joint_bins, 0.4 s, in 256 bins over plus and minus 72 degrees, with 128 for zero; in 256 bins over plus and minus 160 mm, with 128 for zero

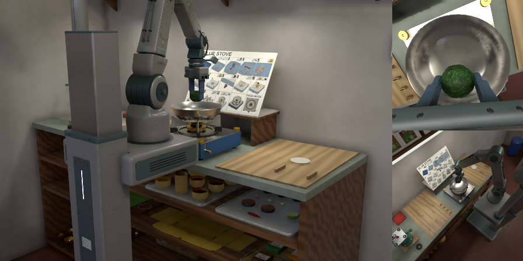R joints -12 15 7 119 -2 47 34, 453 128 229, 0 0 -100, -24 -97 0, 55. Torso joints 516. Base. Camera -896 -1044 508, 73 64 -23, 66 -75 0

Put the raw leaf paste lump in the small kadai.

128 132 128 130 127 122 129 114 128 128 128 128
